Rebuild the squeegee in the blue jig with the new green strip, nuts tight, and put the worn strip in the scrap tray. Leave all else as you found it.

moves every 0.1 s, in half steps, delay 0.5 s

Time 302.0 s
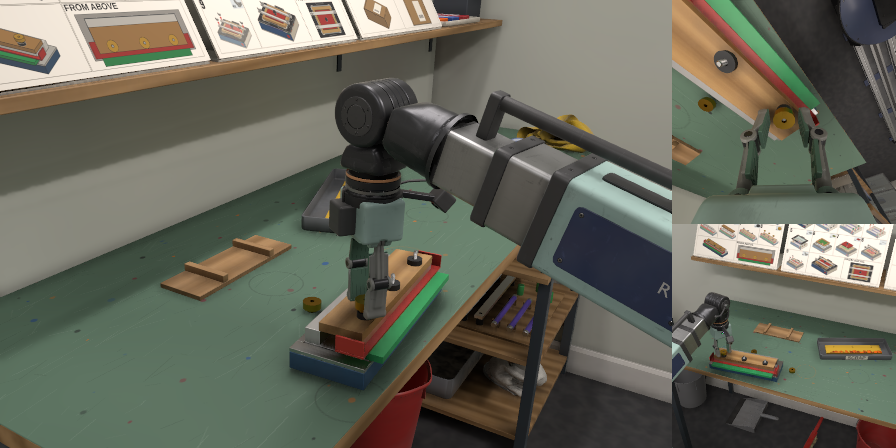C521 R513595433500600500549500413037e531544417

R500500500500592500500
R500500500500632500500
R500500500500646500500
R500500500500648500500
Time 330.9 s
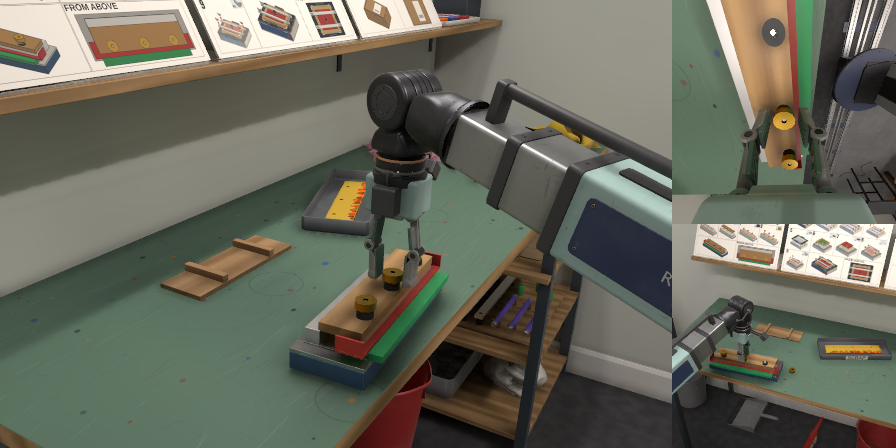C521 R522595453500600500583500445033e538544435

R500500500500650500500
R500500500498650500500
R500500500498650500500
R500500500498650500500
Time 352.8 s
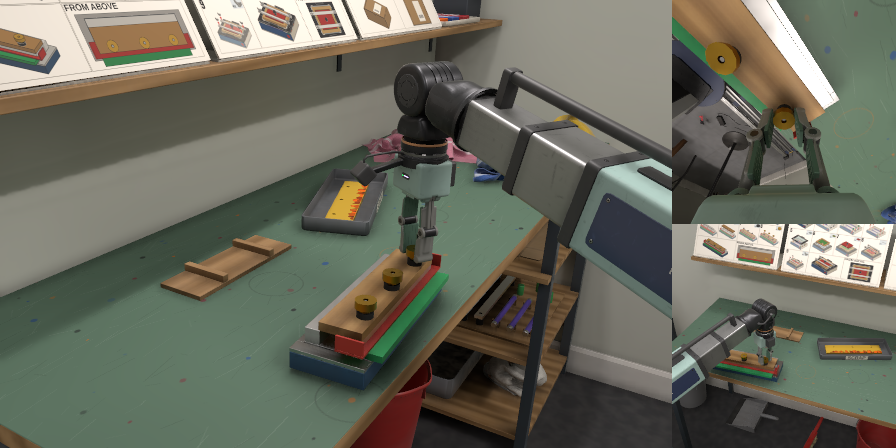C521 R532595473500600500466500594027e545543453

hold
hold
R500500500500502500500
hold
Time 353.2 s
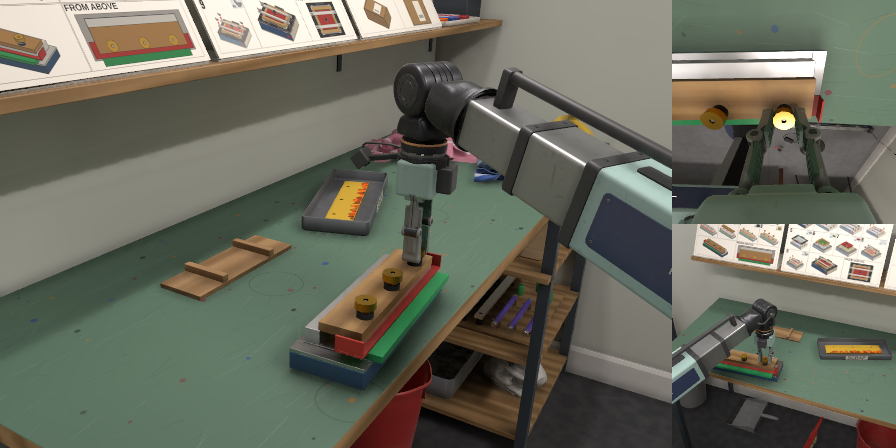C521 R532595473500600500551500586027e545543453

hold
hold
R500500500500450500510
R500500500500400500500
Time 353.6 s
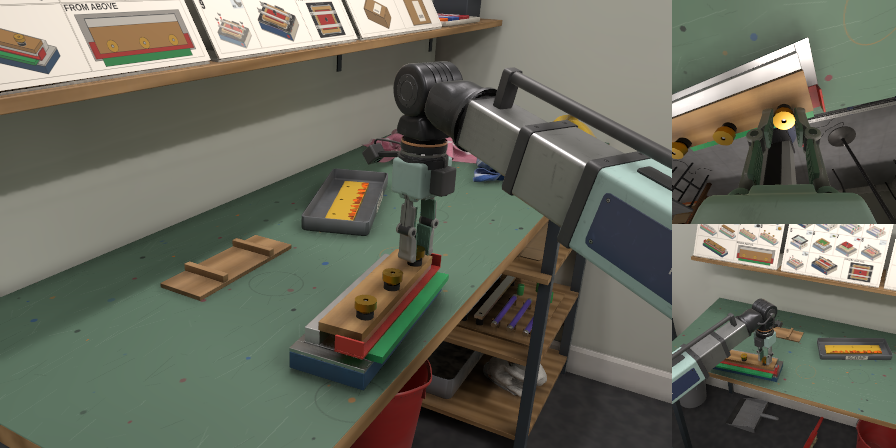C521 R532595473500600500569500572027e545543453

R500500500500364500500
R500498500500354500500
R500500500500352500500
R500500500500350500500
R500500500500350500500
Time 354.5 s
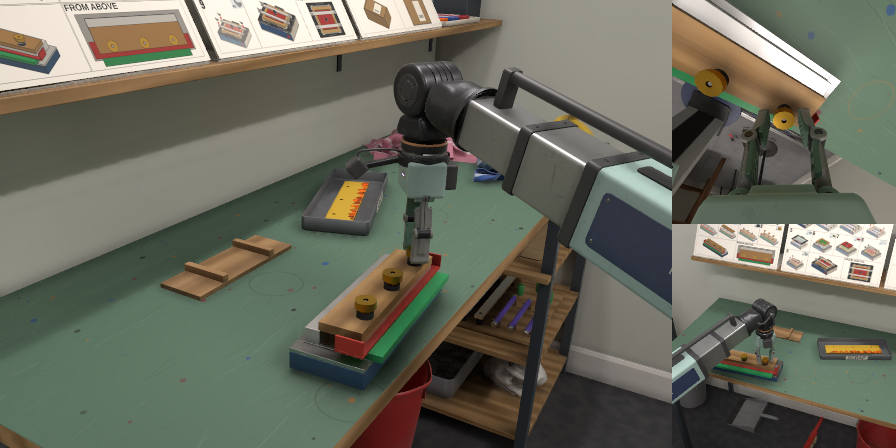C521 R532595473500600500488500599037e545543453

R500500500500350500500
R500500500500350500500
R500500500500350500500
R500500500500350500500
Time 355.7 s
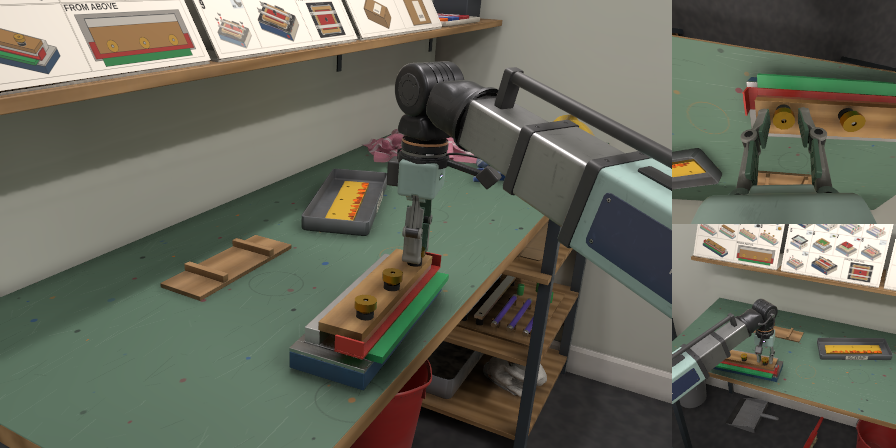C521 R532595473499600500477499403037e546543453

R500500500500454500484
R500500500500530500500
R500500500500592500500
R500500500500632500500
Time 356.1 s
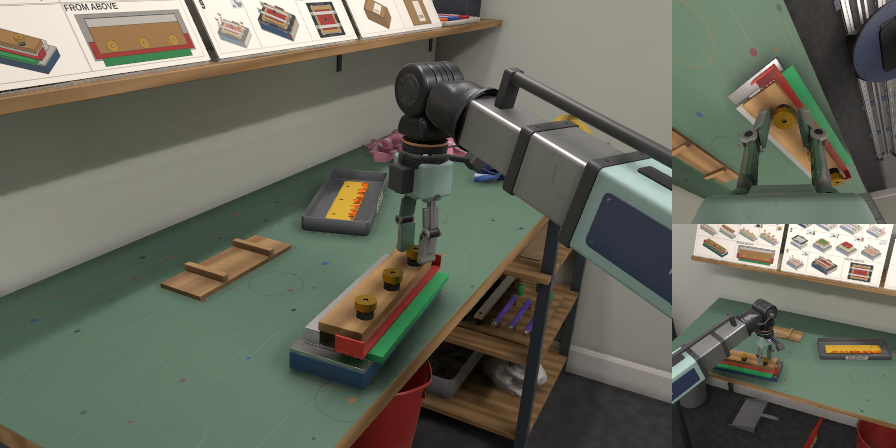C521 R532595473500600500552500414037e546543453

R500500500500646500500
R500500500500650500500
R500500500500650500500
R500500500500650500500
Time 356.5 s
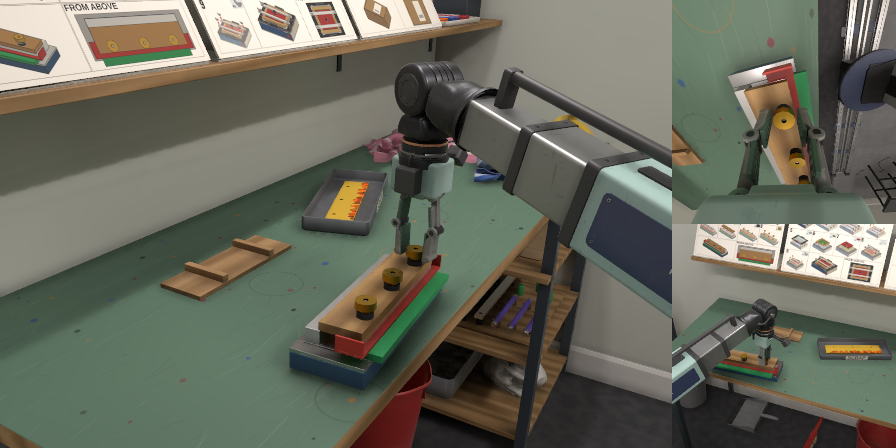C521 R532595473500600500579500439034e546543453

R500500500500650500500
R500500500500650500500
R500500500500650500500
R500500500500650500500
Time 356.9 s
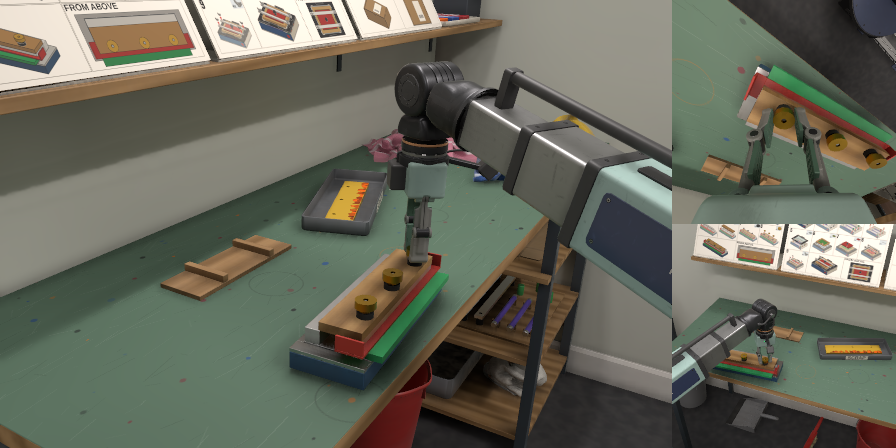C521 R532595473500600500499500400027e546543453

R500500500500650500500
R500500500500650500500
R500500500500650500500
R500500500500652500500
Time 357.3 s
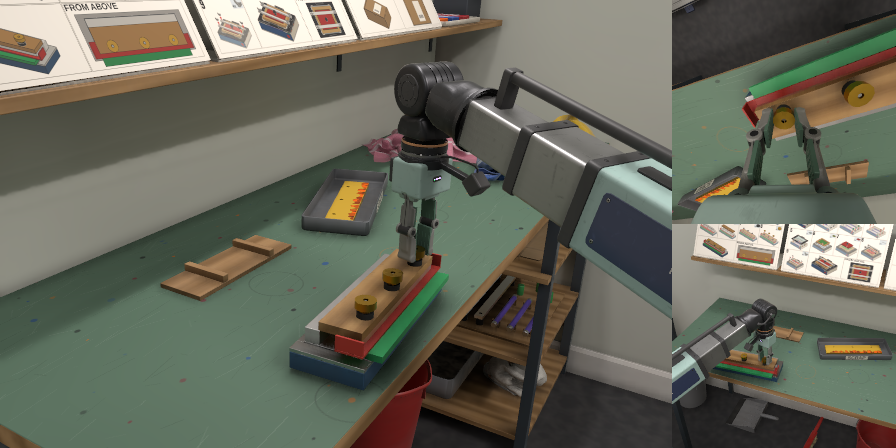C521 R532595473500600500422500438027e545543453

R500500500500652500500
R500500500500650502500
R500500500500650502500
R500500500500650502500
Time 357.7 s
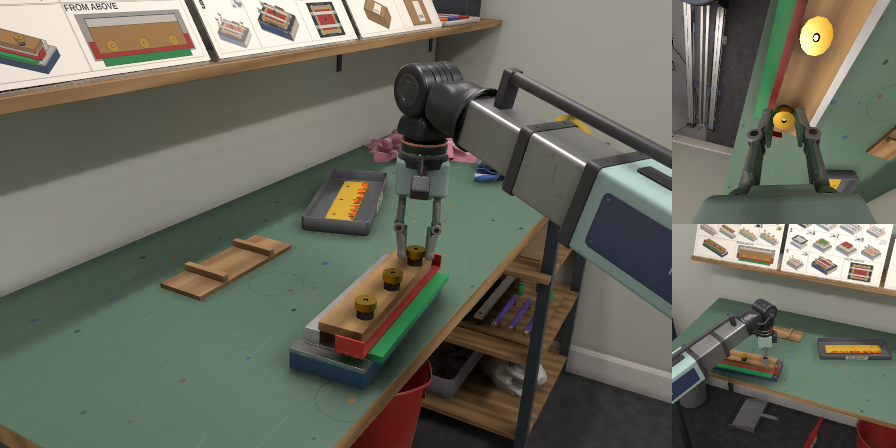C521 R532595473500600500402500521027e545543453

R500500500500650500500
R500500500500650500500
R500500500500642500500
R500500500500602500500
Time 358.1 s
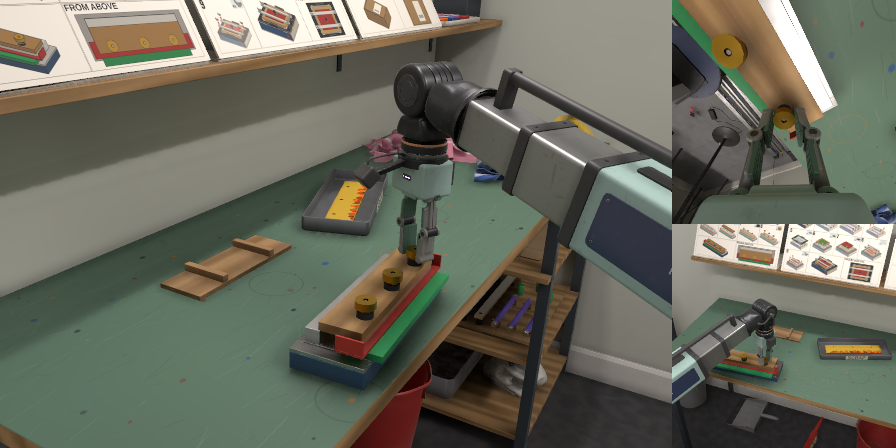C521 R532595473500600500446500584027e545543453

R500500500500554500500
hold
hold
hold
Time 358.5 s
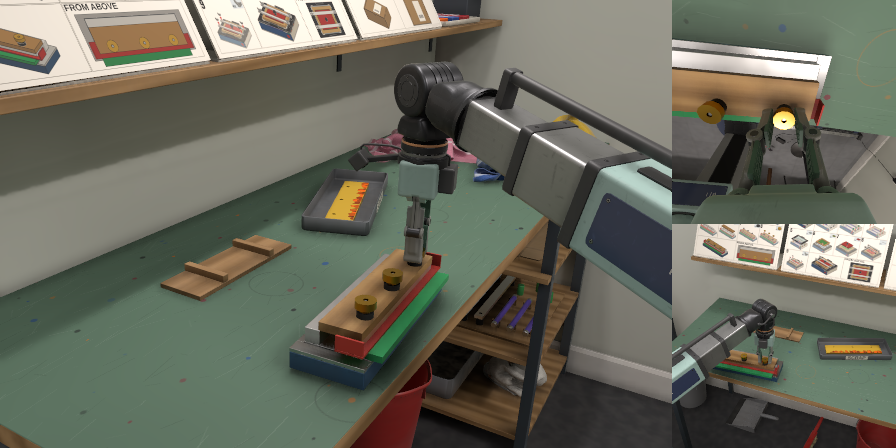C521 R532595473500600500542500591027e545543453

hold
R500500500500450500510
R500500500500402500500
R500500500500364500500
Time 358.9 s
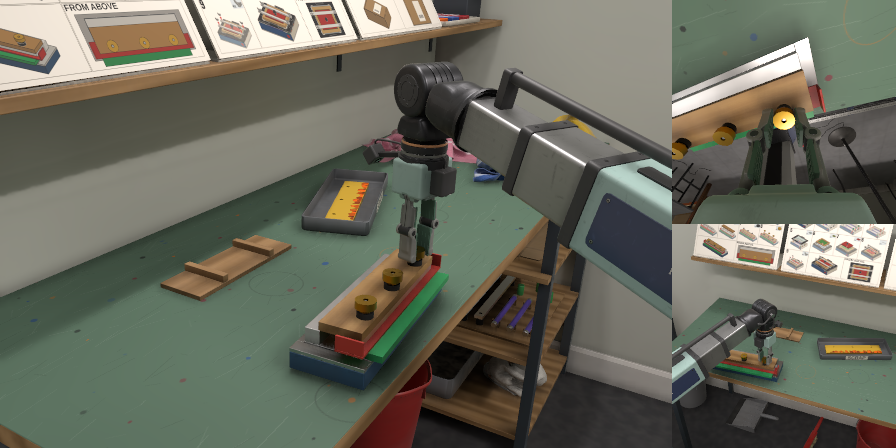C521 R532595473500600500569500572027e545543453

R500500500500354500500
R500500500500350500500
R500500500500350500500
R500500500500350500500
R500500500500350500500
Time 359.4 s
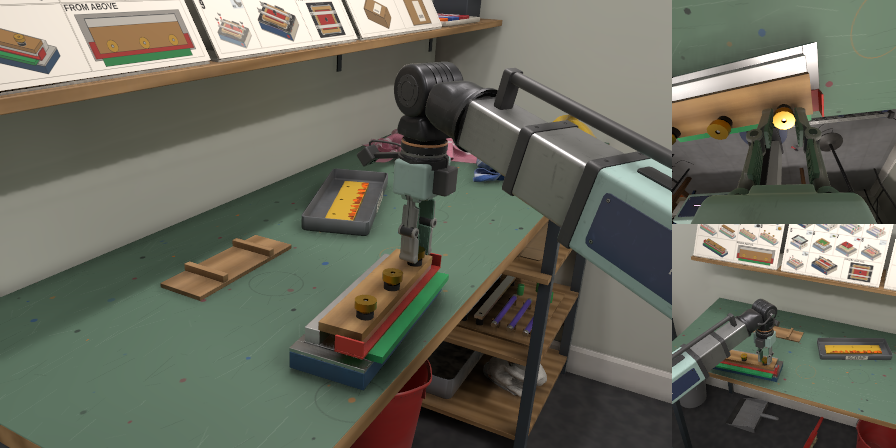C521 R532595473500600500559500581027e545543453

R500500500500350500500
R500500500500350500500
R500500500500350500500
R500500500500350500500
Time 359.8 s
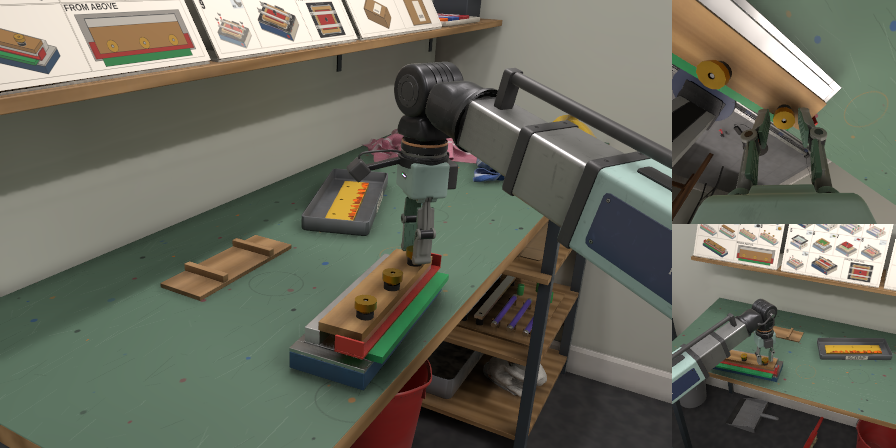C521 R532595473500600500466500594037e545543453

R500500500500350500500
R500500500500350500500
R500500500500350500500
R500500500502350500500
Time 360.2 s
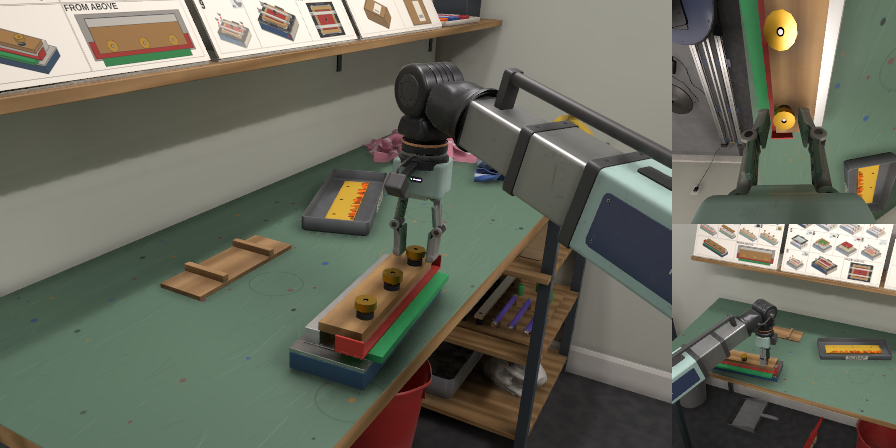C521 R532595473500600500406500533037e546543453

R500500500502350500500
R500500500502350500500
R500500500500350500500
R500500500500350500500
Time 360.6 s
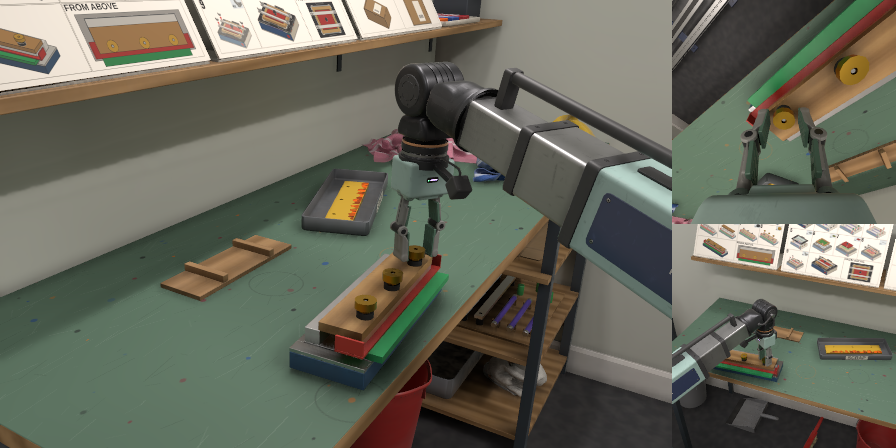C521 R532595473500600500415500447037e546543453

R500500500500350500500
R500500500500358500500
R500500500500400500500
R500500500500454500479
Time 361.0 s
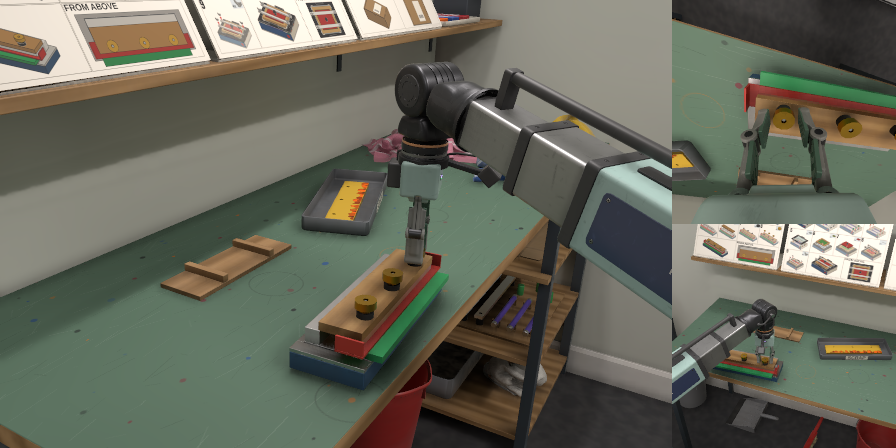C521 R532595473500600500477500403037e546543453

R500500500500530500500
R500500500500592500500
R500500500500632500500
R500500500500646500500
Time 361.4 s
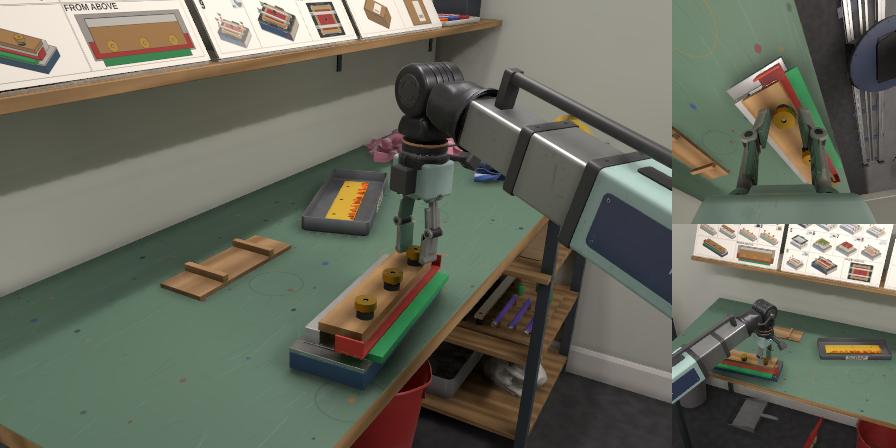C521 R532595473500600500569500427037e546543453

R500500500500648500500
R500500500500650500500
R500500500500650500500
R500500500500650500500
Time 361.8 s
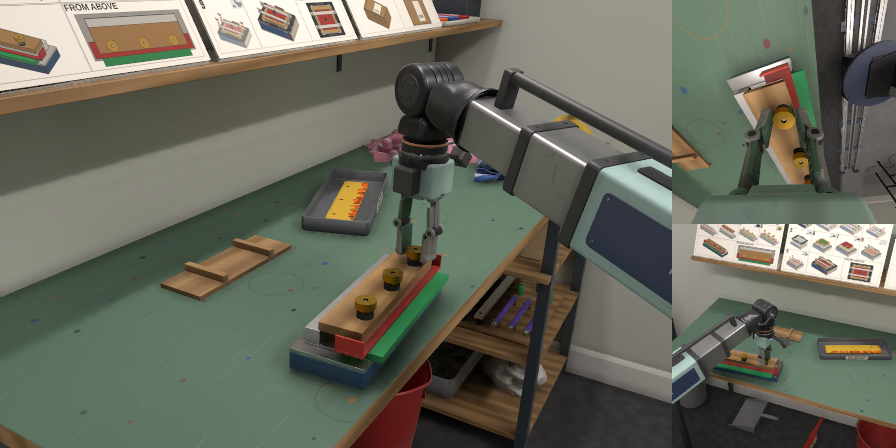C521 R532595473500600500568500427026e546543453

R500500500500650500500
R500500500500650500500
R500500500500650500500
R500500500498650500500
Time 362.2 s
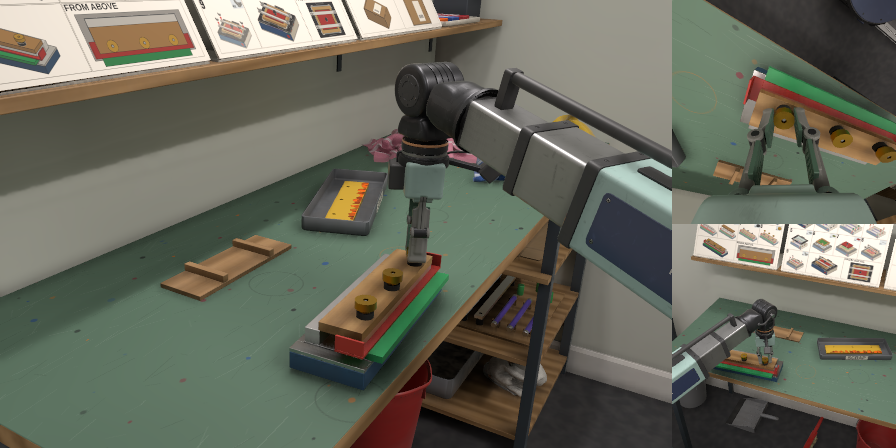C521 R532595473500600500488500401025e546543453

R500500500498650500500
R500500500500650500500
R500500500500650500500
R500500500500648500500
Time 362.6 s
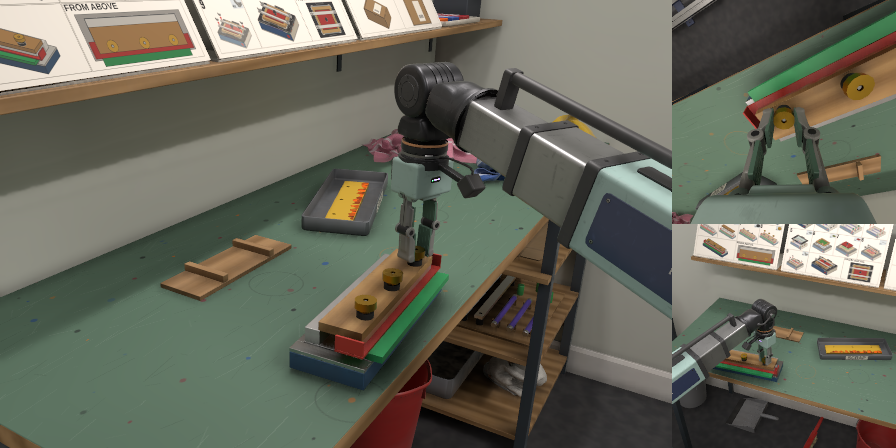C521 R532595473500600500422500438025e545544453

R500500500500640500500
R500500500500626500500
R500500500500604500500
R500500500500580500500
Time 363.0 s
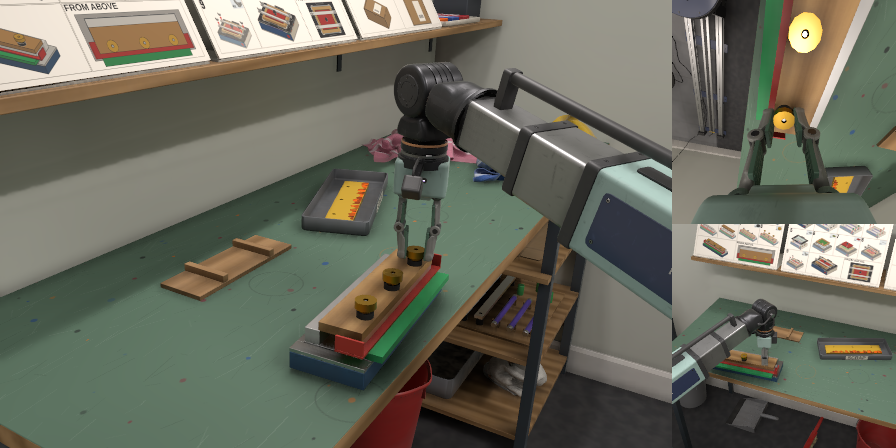C521 R532595473500600500405500532025e545544453

R500500500500550500500
hold
hold
hold
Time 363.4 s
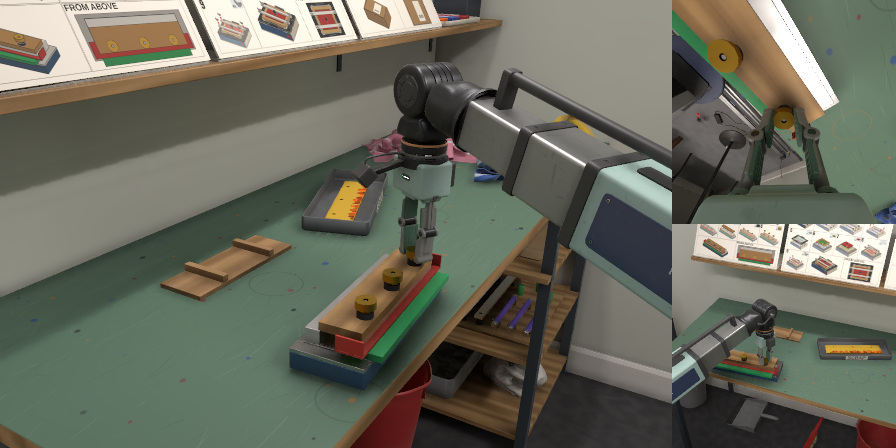C521 R532595473500600500460500592025e545544453

hold
R500500500500518500500
R500500500500536500500
R500500500500556500500
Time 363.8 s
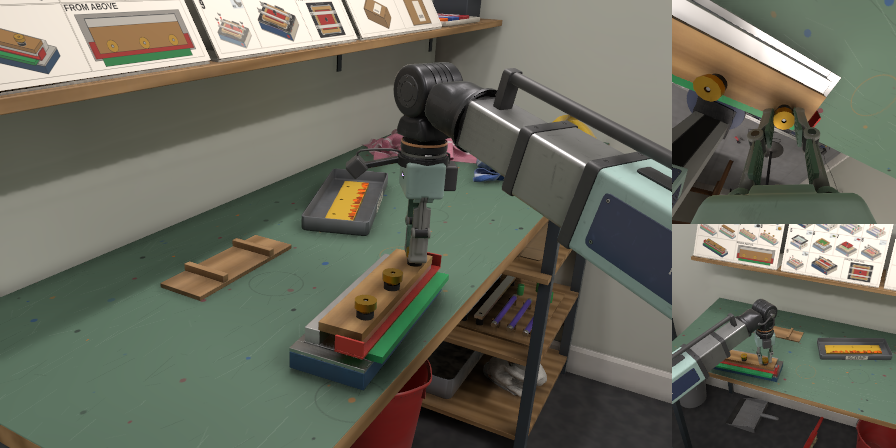C521 R532595473500600500495500600025e545544453

R500500500500570500500
R500500500500578500500
R500500500500580500500
R500500500500572500500
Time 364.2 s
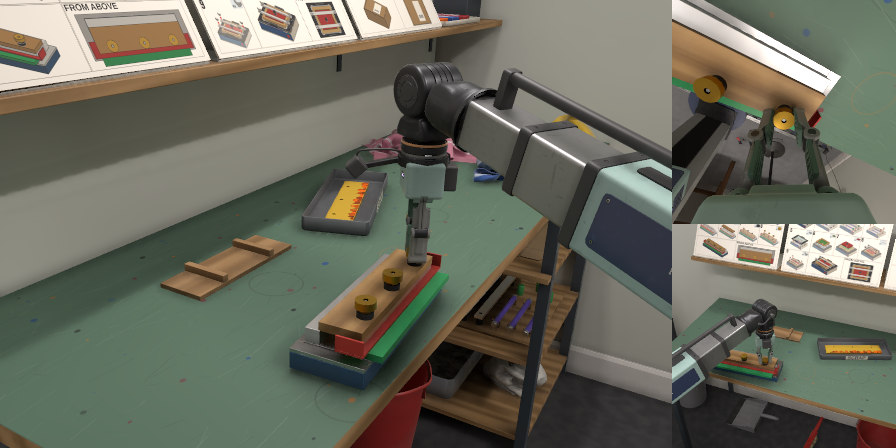C521 R532595473500600500497500600025e545544453

R500500500500562500500
R500500500500540500500
R500500500500522500500
hold
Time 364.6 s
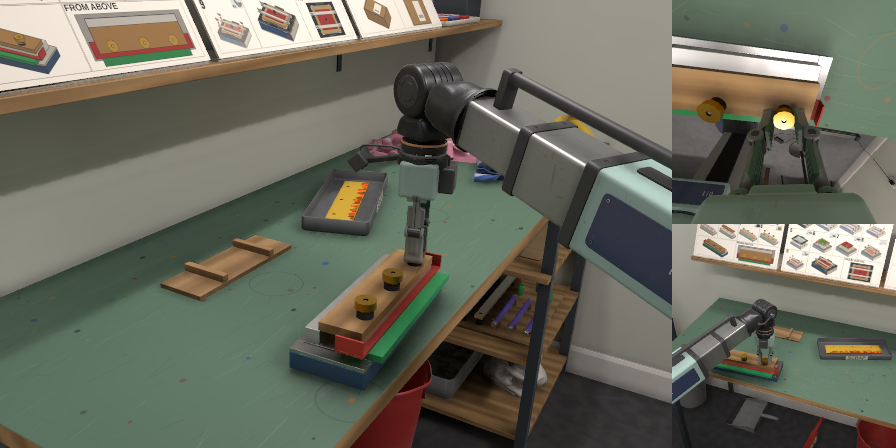C521 R532595473500600500535500594025e545544453

hold
hold
R500500500500506500515
hold
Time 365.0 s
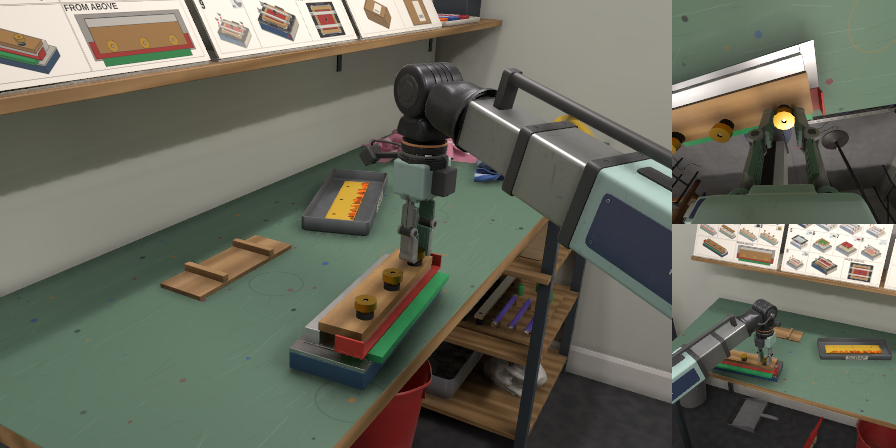C521 R532595473500600500565500576025e545544453

hold
R500500500500502500500
R500492500
R502478498
R505454493500500500515
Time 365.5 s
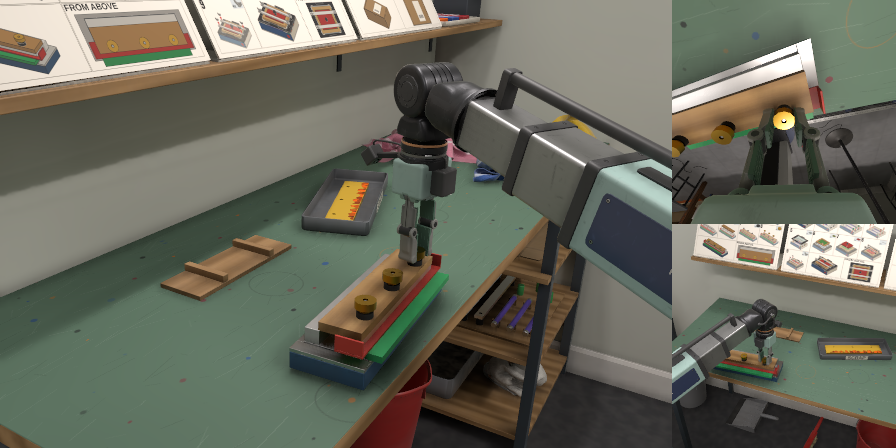C521 R532595473500600500567500574025e545544453

R511430484
R517408474500500500523
R524394465
R525390462500500500524
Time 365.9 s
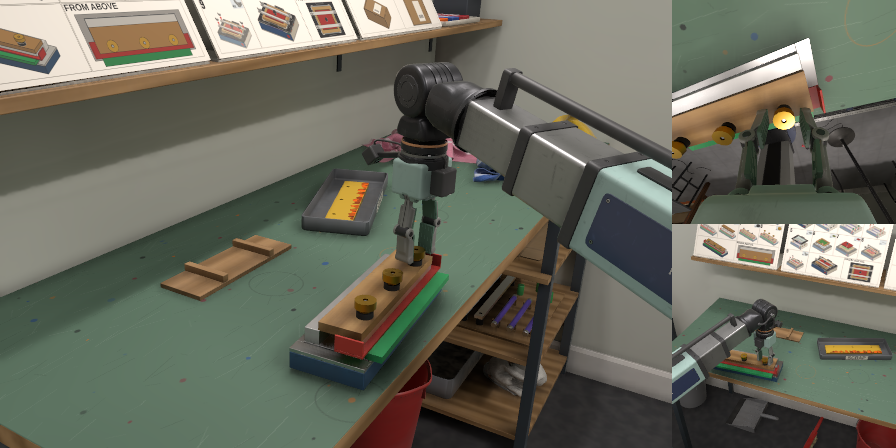C521 R532595473500600500568500573040e545543453

R525394462
R520412469500500500511
R512442479502500502500
hold
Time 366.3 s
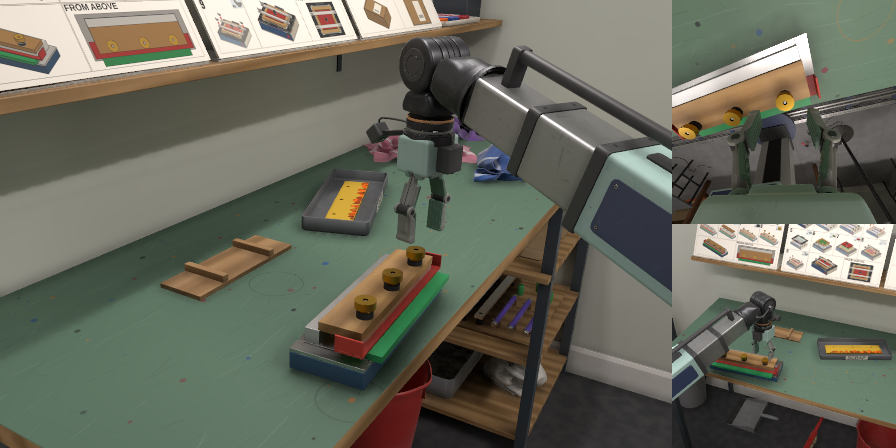C521 R534584471500600500568500573067e547535451

R501492496500500500500
hold
hold
hold
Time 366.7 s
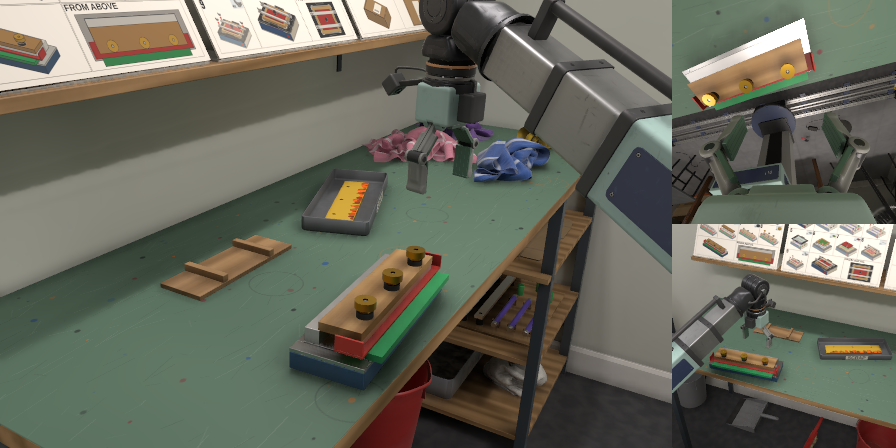C521 R538566465500600500568500573096e550520445

hold
hold
hold
hold
